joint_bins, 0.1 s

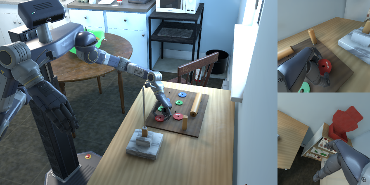R joints 53 100 -31 79 71 -115 18, 486 -339 428, 0 0 -100, 100 0 0, 96, tips 15 -12 123, 21 106 124, 4 106 125, -13 107 122, -28 104 102. L joints 74 55 -86 89 77 -53 10, 520 250 20, -5 -46 -88, -100 10 0, 32, tips 16 -15 111, 16 -78 110, 6 -45 64, -10 -43 57, -22 -42 52. Torso joints 542. Base. Camera 1034 -708 933, -46 69 -56, 84 54 -4

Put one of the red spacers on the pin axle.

128 128 128 128 128 128 128 255 128 128 128 128 128 128 128 128 128 128 128 128 128 128 128 128 128 128 128 128 128 128 45 128 128 128 128 128 128 128 128 128 128 128 128 128 128 128 128 128 128 128
